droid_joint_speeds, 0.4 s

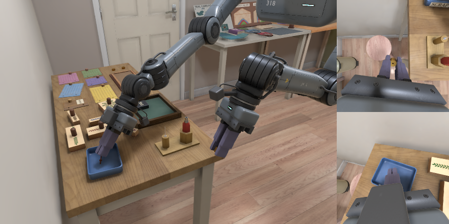R joints 54 -11 1 23 4 -32 -9, 816 -86 44, 71 15 -69, 20 -98 0, 1. L joints 20 -4 -15 95 34 -88 138, 604 154 90, 44 -7 -89, -38 -92 -11, 17. Torso joints 539. Base. Camera 976 437 463, -52 -69 -50, -79 62 -3

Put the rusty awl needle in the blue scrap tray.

[0.00, 0.00, -0.01, 0.00, 0.00, 0.00, 0.00, 0.76, 0.00, 0.00, 0.00, 0.00, 0.00, 0.00, 0.00, 0.99, 0.000, 0.000, 0.000, 0.000]
